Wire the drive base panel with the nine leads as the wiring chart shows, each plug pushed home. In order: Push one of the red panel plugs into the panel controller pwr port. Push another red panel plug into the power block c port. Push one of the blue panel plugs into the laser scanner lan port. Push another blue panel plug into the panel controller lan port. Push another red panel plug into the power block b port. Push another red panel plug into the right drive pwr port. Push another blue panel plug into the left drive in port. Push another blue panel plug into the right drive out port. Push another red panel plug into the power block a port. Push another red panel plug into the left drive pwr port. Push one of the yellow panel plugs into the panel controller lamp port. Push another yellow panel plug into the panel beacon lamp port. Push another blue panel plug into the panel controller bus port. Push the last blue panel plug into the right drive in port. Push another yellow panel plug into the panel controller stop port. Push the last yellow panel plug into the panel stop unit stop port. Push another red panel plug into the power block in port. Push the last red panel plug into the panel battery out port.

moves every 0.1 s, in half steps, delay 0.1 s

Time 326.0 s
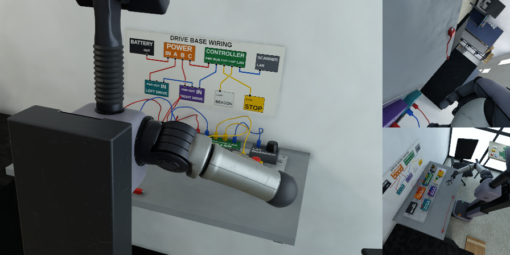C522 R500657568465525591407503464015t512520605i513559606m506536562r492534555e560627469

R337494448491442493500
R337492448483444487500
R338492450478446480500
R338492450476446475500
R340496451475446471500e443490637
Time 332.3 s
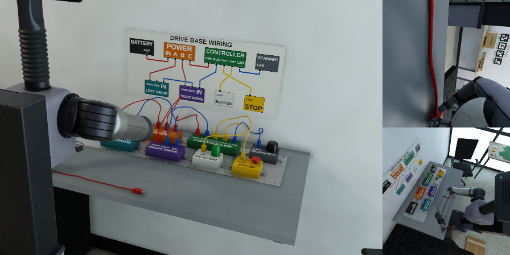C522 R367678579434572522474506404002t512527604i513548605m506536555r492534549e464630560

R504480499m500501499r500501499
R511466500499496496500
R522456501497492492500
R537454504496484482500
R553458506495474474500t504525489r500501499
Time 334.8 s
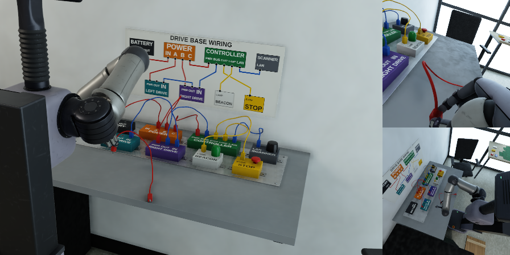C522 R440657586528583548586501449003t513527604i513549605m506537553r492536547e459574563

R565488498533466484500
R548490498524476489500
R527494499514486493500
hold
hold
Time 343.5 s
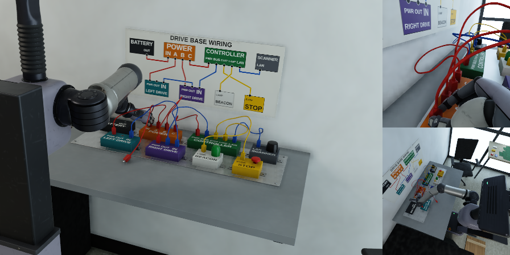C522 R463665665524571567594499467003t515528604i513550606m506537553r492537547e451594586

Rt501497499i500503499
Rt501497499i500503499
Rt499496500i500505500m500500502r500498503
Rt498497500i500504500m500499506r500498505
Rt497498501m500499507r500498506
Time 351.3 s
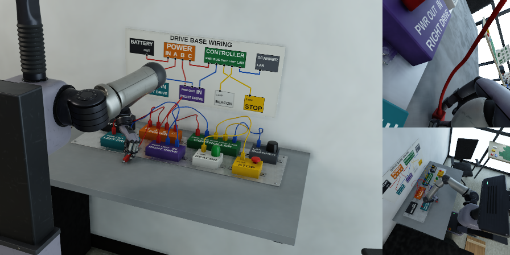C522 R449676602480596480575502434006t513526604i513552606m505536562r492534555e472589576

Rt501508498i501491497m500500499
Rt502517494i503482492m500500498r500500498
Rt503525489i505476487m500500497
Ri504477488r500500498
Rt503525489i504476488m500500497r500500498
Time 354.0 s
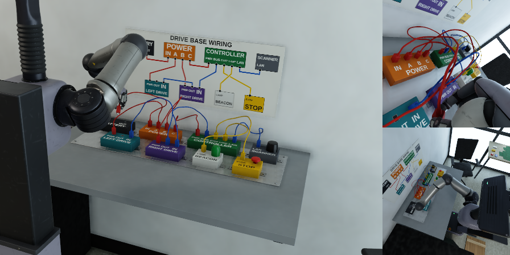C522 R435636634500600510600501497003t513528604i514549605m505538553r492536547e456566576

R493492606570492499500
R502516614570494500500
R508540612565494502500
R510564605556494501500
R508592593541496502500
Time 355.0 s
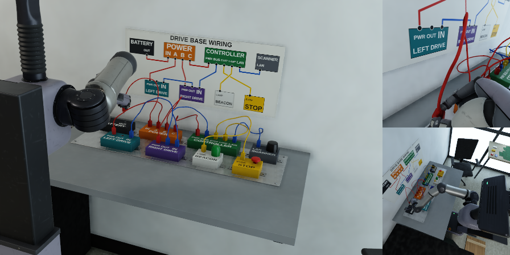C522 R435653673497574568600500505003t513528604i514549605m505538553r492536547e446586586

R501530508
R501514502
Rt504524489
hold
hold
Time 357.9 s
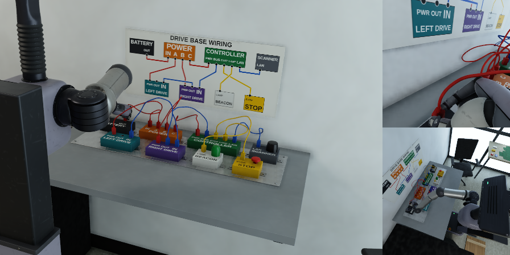C522 R436664676498573568600499505002t515528604i513549605m505538553r492536547e443596588

R489528498
R489532498
R489534500
R489528500t502528486i506471484
R489524500
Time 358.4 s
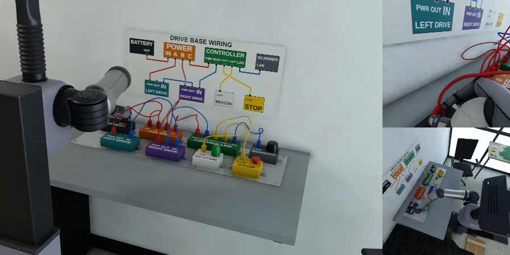C522 R435667675498573569600498504002t517529604i514550605m505538553r492536547e442598588

R492518501
R494510502
R496510501t500527487i506469483
hold
hold
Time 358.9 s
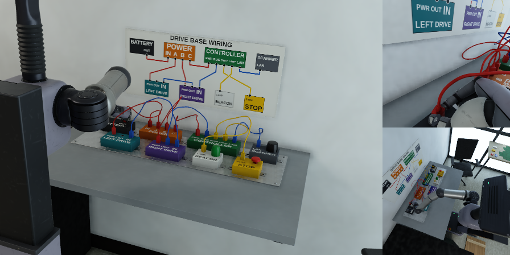C522 R435667675498573568600498505002t517530603i513550606m505538553r492536547e442597588

hold
R496500501
R498490501t500521491i504476489
R498490501t500507498i501491498
R498490501t501499500i500501500
Rt501498500i500502500
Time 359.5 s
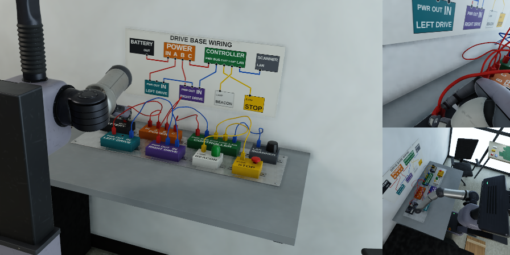C522 R435666676497574567600499505003t515529604i513551606m505538553r492536547e442596588

Rt501497499i500503499
Rt501496500i500503500
Rt499496500i500504499m500498503r500499504
Rt498497501i500503500m500498504r500498505
Rt497498501m500499506r500498506
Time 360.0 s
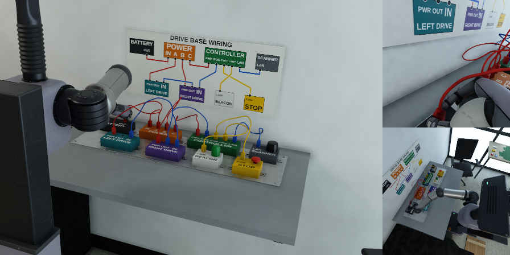C522 R435665676497574567600499505010t516524604i513556605m505536554r492535549e443596588

R499498498i499500500r500499504
R499496498r500500503
Rm500500502r500500502
R499496496i500499500m500500502
R499500490502500499500
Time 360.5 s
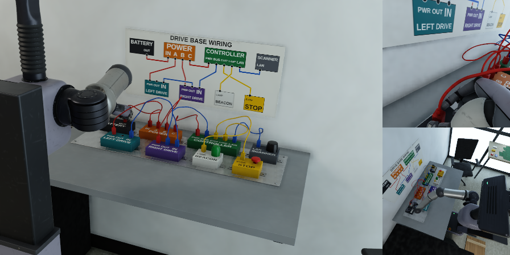C522 R435665676497574567600499505011t513522605i512557605m505536560r492534555e443596588

R499502479m500500502
R500490464
R499472449502500499500m500501501
R501444436m500501501
R501418425
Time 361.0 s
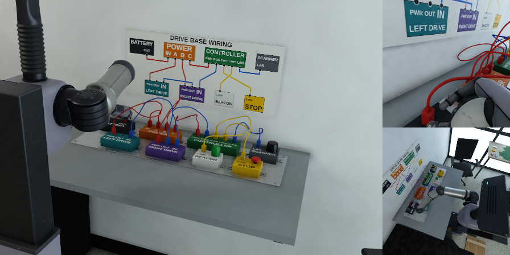C522 R435663670498573568600499505011t513522605i513557606m505536562r492534555e445592587

R503390418
R501370415
R499362413498496501500
R499368413496492499500
R496390412491482499500
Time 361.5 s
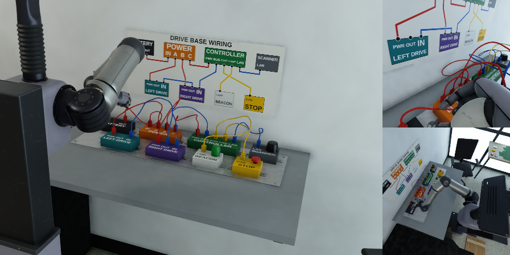C522 R436641654497573568600499506011t513522605i513557606m505536562r492534555e454571579

R495418415487470498500
R493450415482456496500
R491476416476446494500e569466420
R489494417476440492500
R488502417475436490500
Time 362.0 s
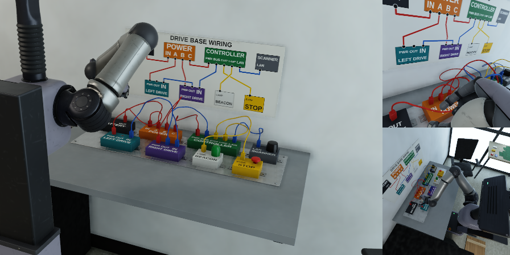C522 R435628636481581555594498535011t513522605i513557606m505536562r492534555e468556560

R488506417474434488500
R488506417476434485500
R486508418477434483500
R486508420479434482500
R486510424480434480500
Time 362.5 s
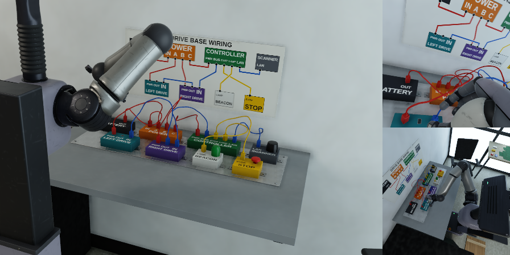C522 R433630620471590532572498569011t513522605i513557606m505536562r492534555e477554548

R490514431484434478500
R495520444485434476500
R502526459487434475500e524510466
R510534475489434474500
R515540488492434473500
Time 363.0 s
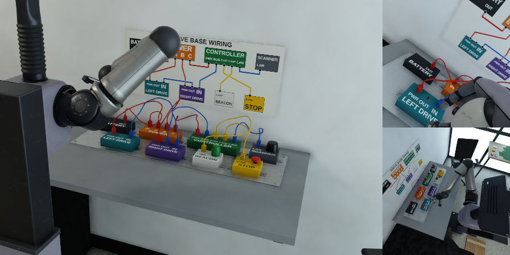C522 R432634608476597510534499594011t513522605i513557606m505536562r492534555e483554538

R520544497494434472500
R522546501497434473500
R520544501499440475500
R517538500502446476500
R513530500502458482500
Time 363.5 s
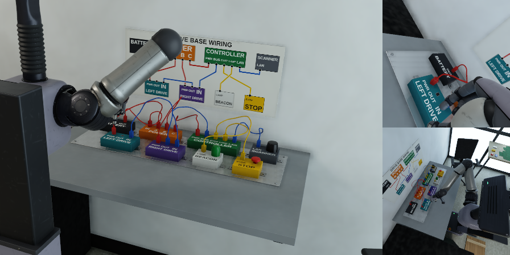C522 R437643606492600500491500600011t513522605i513557606m505536562r492534555e484556538

R508522499502470487500
hold
R502506499501492496500
hold
hold
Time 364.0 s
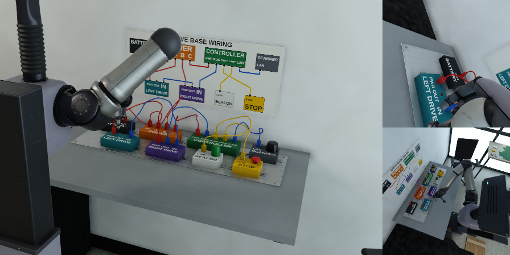C522 R439646606500600500474500597011t513522605i513557606m505536562r492534555e483555540

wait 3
R496498501
hold
R497500503
R496500501
hold
hold
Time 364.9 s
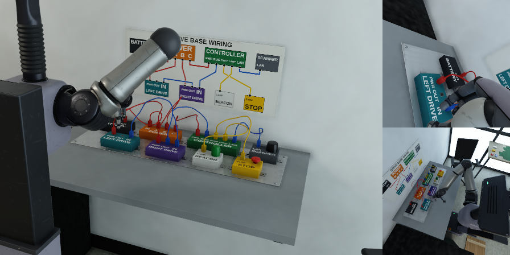C522 R439646607500600500474500597011t513522605i513557606m505536562r492534555e483555540

R509502490500496500500t499496500i500504500
R526508478500494500500t499488500i500512500e519508470
R552518456500488500500t500480500i500520500e527508444
R575526437500482500500t500475500i500525500e523502426
R593532420500478500500t500477498i500521498e504484422
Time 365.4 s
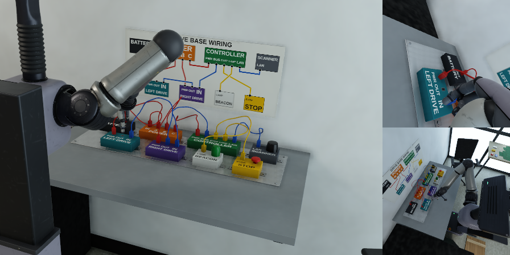C522 R446649601500600500468500595039t513504605i513576606m505537562r492534555e487556533

R603536412500476500500i500513498
R609538406500474500500
R613538405500474500500
R616538403499474498500
R616538403499474498500
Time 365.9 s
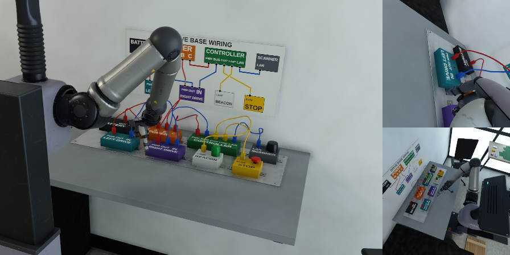C522 R465656585499600501454499589060t512490603i512589604m505537562r492534555e484552524

R613536405497474499500e503502501
R606534409497476499500e510510505
R584528426497480499500
R561522444497486499500
R535512466
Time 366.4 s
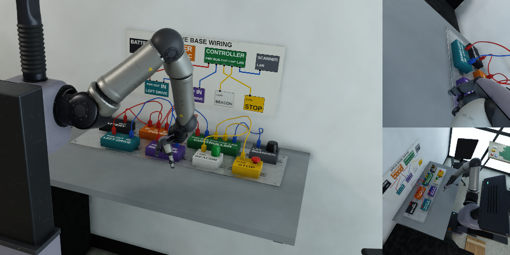C522 R487663568499600501440499580060t512490603i512589604m505537562r492534555e486553522

R517506483
hold
hold
hold
hold
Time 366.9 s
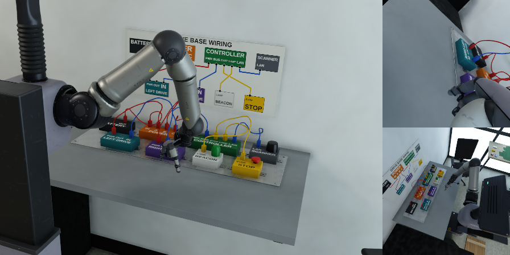C522 R489664565500600500438500579060t512490603i512589604m505537562r492534555e486554522

R498498501
hold
hold
hold
hold
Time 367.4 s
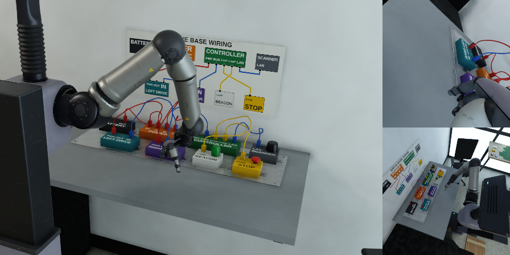C522 R489664565500600500439500579060t512490603i512589604m505537562r492534555e486554523

done
